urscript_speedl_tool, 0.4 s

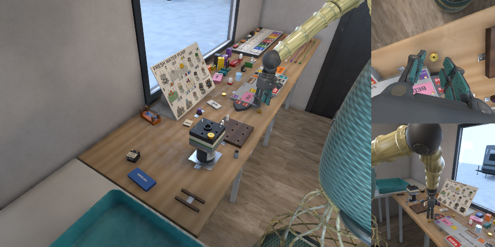R 399 672 1023, 0 100 -1, -93 0 -36, 43. Base. Camera 744, 0 63 78, 100 0 0

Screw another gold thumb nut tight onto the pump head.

speedl(in_tool([-0.001, 0.000, 0.008, 0.00, 0.00, 0.00]), a=5)
rq_move(158)
set_base([0.000, 0.000, 0.000])
